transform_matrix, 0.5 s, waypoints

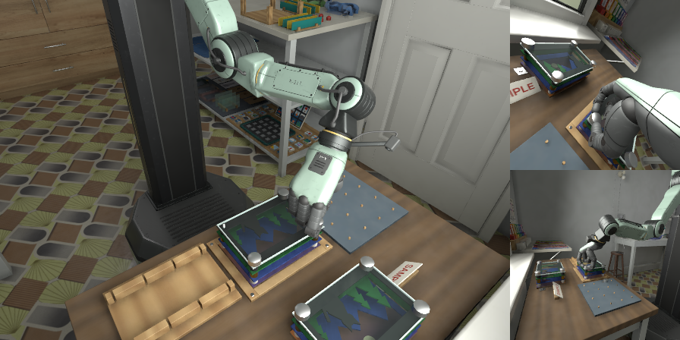R 731 -8 788, 0 0 -100, 31 -95 0, 6, tips 16 38 129, 30 73 131, 8 53 84, -13 50 75. Base. Camera 1057 -388 1304, -65 45 -61, 57 82 1
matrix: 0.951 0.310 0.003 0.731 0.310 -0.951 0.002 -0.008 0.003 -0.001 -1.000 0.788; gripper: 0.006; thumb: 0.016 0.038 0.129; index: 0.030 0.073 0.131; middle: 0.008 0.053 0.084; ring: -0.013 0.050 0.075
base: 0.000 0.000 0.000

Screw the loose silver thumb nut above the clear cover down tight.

matrix: 0.951 0.309 0.001 0.731 0.309 -0.951 0.003 -0.008 0.002 -0.003 -1.000 0.788; gripper: 0.008; thumb: 0.022 0.035 0.129; index: 0.024 0.077 0.131; ring: -0.013 0.050 0.074
